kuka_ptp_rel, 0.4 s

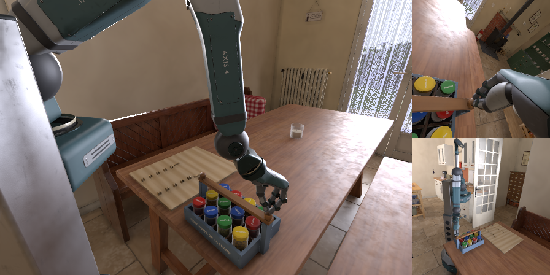R joints 80 51 122 -29 0, 159 -473 907, 0 0 -100, 17 -99 0, 0, tips 16 40 125, 24 51 125, 6 51 126. Torso joints 793. Base. Camera -298 -333 1303, 92 5 -39, 5 -100 -2

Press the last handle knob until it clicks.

PTP_REL {A1 -0.03, A2 1.42, A3 -0.72, A4 -0.68, A5 0.02}
GRIP(0.1)
SET_thumb({thumb_x 0.5, thumb_y 8.1, thumb_z -3.7})
SET_index({index_x -2.0, index_y -6.0, index_z -1.4})
SET_middle({middle_x -0.9, middle_y -5.0, middle_z -2.9})
